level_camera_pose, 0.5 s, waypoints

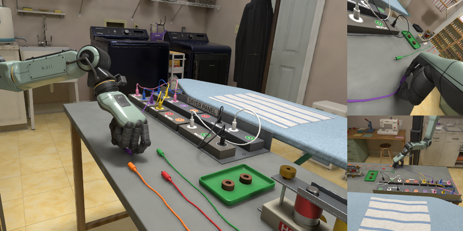R -104 321 645, -4 100 -5, 82 0 -58, 9, tips 22 36 129, 24 75 130, 8 54 76, -13 52 68. Base. Camera 329, 2 31 95, 100 -6 0
R474580411496600495582500442009t500500500i500500500m500500500r500500500 B500500500

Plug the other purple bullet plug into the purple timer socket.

R474580411496600494581500442020t500492500i499510500m500499507r500497508
